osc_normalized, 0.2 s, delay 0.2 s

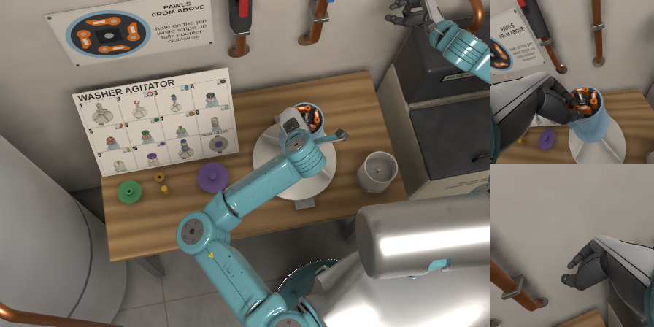R 569 -378 451, 67 47 -57, 58 -82 0, 7, tips 15 31 124, 15 62 126, 7 44 74. L 465 -69 333, 2 -41 -91, -100 -5 0, 3, tips 16 -33 125, 16 -58 126, 7 -44 70. Base. Camera 109 316 1541, 27 -17 -95, -52 -86 0

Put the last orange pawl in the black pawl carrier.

[0.000, 0.000, 0.000, 0.000, 0.000, 0.000, 0.86, 0.000, 0.000, 0.000, 0.000, 0.000, 0.000, 0.000, 0.000, 0.000, -0.005, 0.006, 0.021, 0.000, 0.000, -0.014, 0.87, 0.004, 0.014, 0.000, -0.001, -0.016, 0.001, 0.000, 0.000, 0.000, 0.000, 0.000, 0.000]
